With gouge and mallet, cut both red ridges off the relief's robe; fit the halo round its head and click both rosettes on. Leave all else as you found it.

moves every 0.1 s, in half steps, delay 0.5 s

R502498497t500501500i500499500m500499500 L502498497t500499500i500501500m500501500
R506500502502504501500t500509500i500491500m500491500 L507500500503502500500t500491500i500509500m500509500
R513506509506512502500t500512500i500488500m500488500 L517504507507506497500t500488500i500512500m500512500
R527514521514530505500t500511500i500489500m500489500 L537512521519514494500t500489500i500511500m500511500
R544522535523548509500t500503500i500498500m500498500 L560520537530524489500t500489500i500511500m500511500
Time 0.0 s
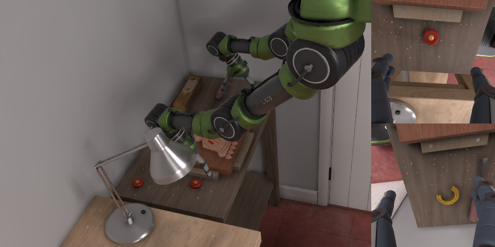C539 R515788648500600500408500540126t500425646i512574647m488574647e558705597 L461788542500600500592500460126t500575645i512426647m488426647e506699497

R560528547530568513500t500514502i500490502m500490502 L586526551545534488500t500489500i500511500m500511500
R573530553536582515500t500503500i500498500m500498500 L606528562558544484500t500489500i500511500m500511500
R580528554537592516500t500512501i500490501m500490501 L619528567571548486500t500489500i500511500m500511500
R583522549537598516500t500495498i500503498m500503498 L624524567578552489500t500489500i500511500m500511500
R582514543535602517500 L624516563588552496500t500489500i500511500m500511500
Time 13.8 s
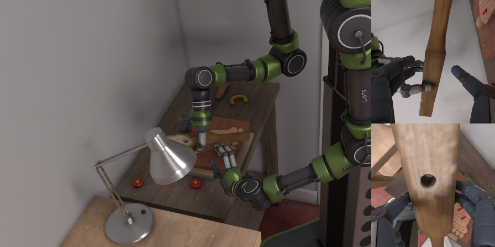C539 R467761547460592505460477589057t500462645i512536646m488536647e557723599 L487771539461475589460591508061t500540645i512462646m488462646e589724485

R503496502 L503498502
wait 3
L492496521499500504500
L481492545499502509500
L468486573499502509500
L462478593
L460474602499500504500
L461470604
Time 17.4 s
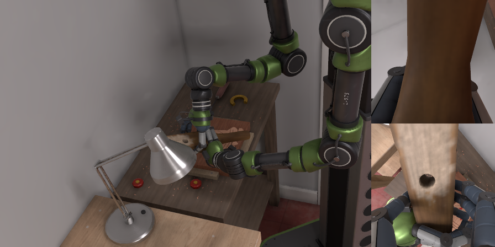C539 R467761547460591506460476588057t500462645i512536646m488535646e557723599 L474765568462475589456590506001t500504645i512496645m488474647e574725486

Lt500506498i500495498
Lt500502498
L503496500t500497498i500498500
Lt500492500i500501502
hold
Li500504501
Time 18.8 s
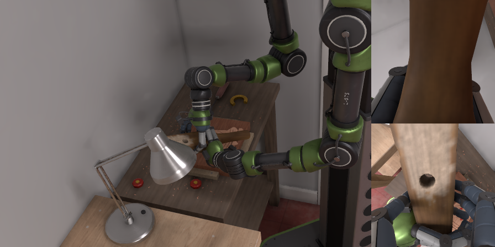C539 R467761547460592505459477588057t500462645i512536646m488535646e557723598 L474764567462475589456590507005t500508645i512497645m488474647e575725486

Li500516491m500495503
hold
Lt500480488m500498501
hold
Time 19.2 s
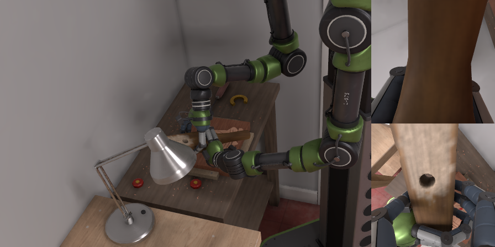C539 R467761547460592505459477588057t500462645i512535646m488535646e557723599 L474764568463475589456590507000t500504642i512499644m488492641e574725486

Lm500502499
hold
hold
R503500500t500516497i500488498m500488498 Li500517491m500499501
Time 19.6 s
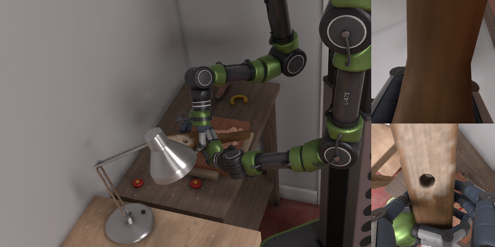C539 R467761547460592505459477588057t500462645i512535646m488535646e557723599 L474764568463475589456590507000t500503642i512499643m488489644e574725486

Rt500501500i500499500m500499500
Rt500499500i500501500m500501500
Rt500498500i500503500m500503500
Rt500498500i500504500m500504500
R502498501500500500500t500494500i500508500m500508500
Rt500494500 Li500518490
Rt500496500
Rt500499500
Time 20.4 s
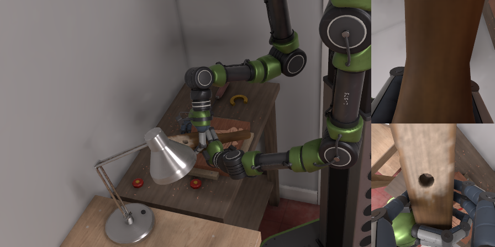C539 R467761547460592505459478588061t500459645i512537646m488536646e557723598 L475765567463474589456590507000t500503642i512499643m488490644e574725486

Rt500501500
hold
hold
hold
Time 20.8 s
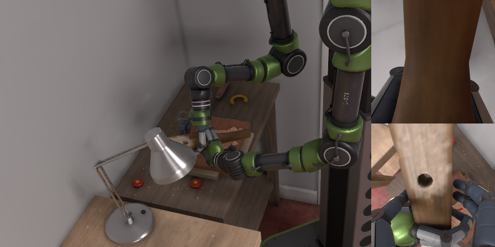C539 R467761547461592505459478588072t500454645i512543646m488542646e557723598 L475764567463473589456589508000t500503642i512499643m488490644e574725486

Li500519489
R506492499
R511482498
R518460498
R526434498
R521414508499500504500
R508404520501500508500
R485414546504500512500 L508496496
R462434571506502516500 L517492490498502503500
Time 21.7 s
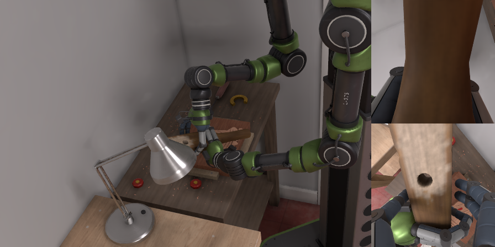C539 R467760547461592505459478588074t500453645i512545646m488544646e557723598 L474764567463473589456589509000t500503642i512499643m488490644e574725486

R447462597511504515500 L535482478501502506500i500520488m500499501
R444488615517506514500 L560472464503504510500
R450512626522506511500 L585460452505504511500
R461530632525506506500 L609454442505506513500
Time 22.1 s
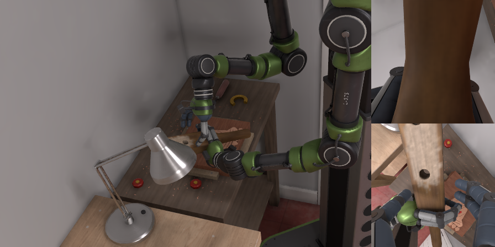C539 R469747549458591505459477588074t500453645i512545646m488544646e557723598 L475764567463473589456589509000t500503642i512499643m488490644e574725486

R473546635526506501500 L624452438504506515500
R483556635527506497500 L632456437503508517500
R493564635527504492500 L635458436503506517500
R500570632527504490500 L636462434502504514500
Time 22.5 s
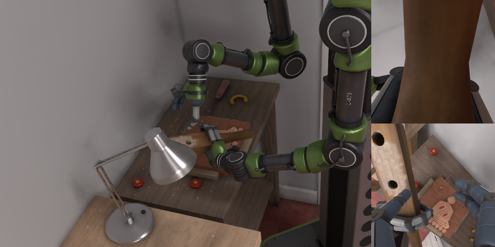C539 R462741561452587509462471588074t500453645i512545646m488544646e557723596 L478762565464471589455588510000t500503642i512499643m488489645e579725484

R509574631526502487500 L636462432504500512500
R517576629526500484500 L631460428506494509500
R525578628524498483500 L616454425510486507500
R532578625521496481500 L591444420514476505500
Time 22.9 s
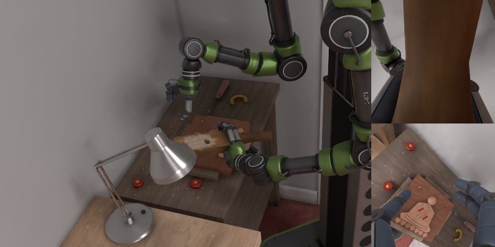C539 R456747582451585521466459584074t500454645i512545646m488544646e558723592 L496756556469466589449585514000t500503642i512499643m488489645e596722478

R538580624521494478500 L551436416521466505500
R543580623519492477500 L505430413525458506500
R547580621517490475500 L463432410528456510500
R551580619516488474500 L428434408525456513500
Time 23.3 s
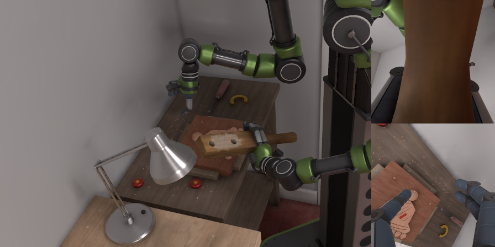C539 R456758603456584533464450579074t500454645i512545646m488544646e557723589 L517750545471462588445582517000t500503642i512499643m488489645e616715476

R554578618512486472500 L407438406524460514500
R557576618511482471500 L400440403522462518500
R558572619506480470500 L401444404520468517500t500481489i500520487m500500499
R560568620503476468500 L411448408516472516500
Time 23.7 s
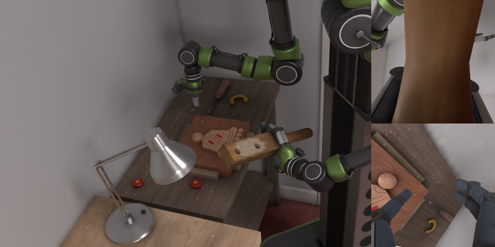C539 R461770622464584541456446572074t500454645i512545646m488544646e555724587 L528741532459453578441579516000t500503642i512499643m488489645e632705485

R562562624497472469500 L426454421512478514500
R561556629493470468500 L446464440508484510500
R562546631486466471500 L466476461504488508500
R561538636478464472500
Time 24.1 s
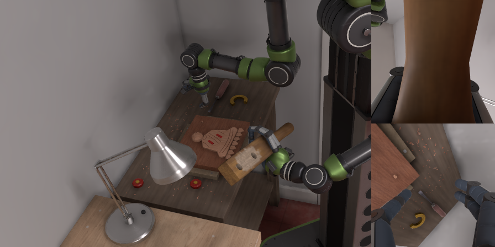C539 R470783643473585545442449563074t500454645i512545646m488544646e548724587 L513730515447438558431571512000t500503642i512499643m488489645e626709499

R563528632467462474500 L493492493
R564516621459464478500
R560504599457470485500 L502496501496500499500
R551496570460478491500 L502496501
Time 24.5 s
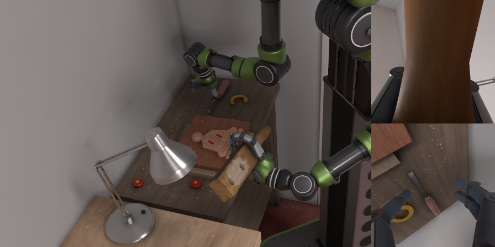C539 R479793663481590540426460554074t500454645i512545646m488544646e539725594 L502724503446430547425565509000t500503642i512499643m488489644e618713501

R536492542471486497500 Li500520487m500499501
L501496498496500499500
hold
R504496501498498499500
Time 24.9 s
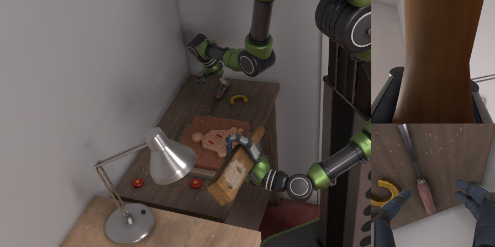C539 R487798680486596524413477544074t500454645i512545646m488544646e530722607 L500723501446429545423564508000t500503642i512499643m488489644e618713501

L501496498496500499500
hold
L502496501
hold
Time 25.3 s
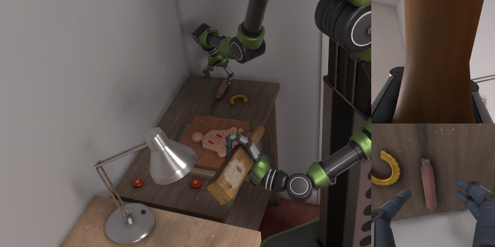C539 R493797689489599504409488538074t500454645i512545646m488544646e525718621 L500723501446429545424564508000t500503642i512499642m488488645e617713501

hold
hold
L501500498
hold
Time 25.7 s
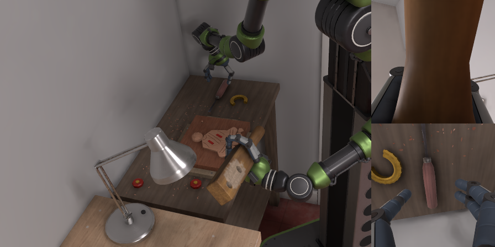C539 R493797689489599504408488538074t500454645i512545646m488544646e525718621 L500723501445430546424564508000t500503642i512499642m488488645e617713501

hold
hold
R501498498
hold
hold
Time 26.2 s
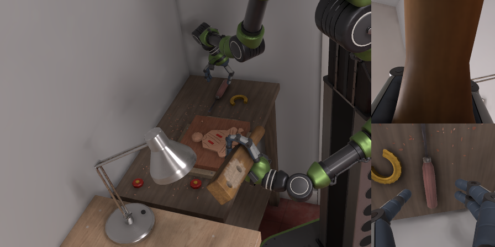C539 R493797689489599504408488538074t500454645i512545646m488544646e525718621 L500723501445430546424564508000t500503642i512499642m488488645e617713501

R501510498498500496500t500505500i500494500m500495500
R500524500496500492500
R500544500495500487500t500505500m500495500
R500558500494500484500t500505500i500495500m500495500
R501564498496500485500t500505500i500495500m500495500
R502560497t500505500i500495500m500495500
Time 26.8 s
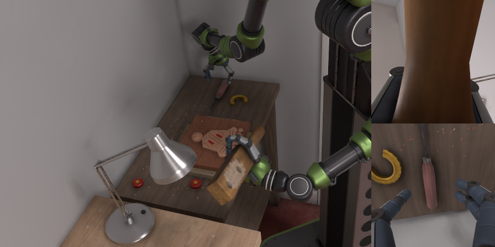C539 R493797689489599504408488538074t500454645i512545646m488544646e525718621 L500723501445430546424564508000t500503642i512499642m488488645e617713501

R503546495497500493500t500505500i500495500m500495500
R503530495t500505500i500495500m500495500
R502516497t500505500m500495500
Rt500505500i500496500m500495500
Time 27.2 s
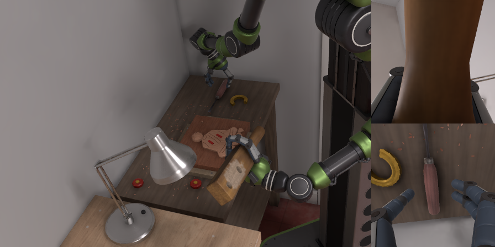C539 R493806689497600501408497538060t500461645i512537646m488538646e519714628 L500723501445430546424564508000t500503642i512499642m488488645e617713501

Rt500505500i500496500m500496500
Rt500505500i500496500m500496500
Rt500505500i500496500m500496500
Rt500505500i500496500m500496500
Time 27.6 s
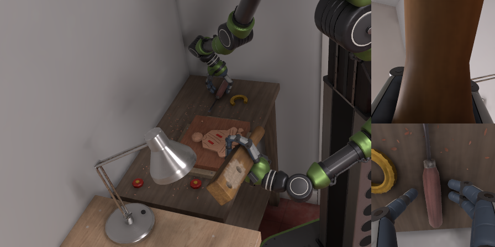C539 R494812689500600500408500538049t500466645i512532646m488532646e516710633 L500723501445430546424564508000t500503642i512499642m488488645e617713501

Rt500505500i500496500m500496500
Rt500505500i500496500m500496500
Rt500505500i500496500m500496500
Rt500505500i500496500m500496500
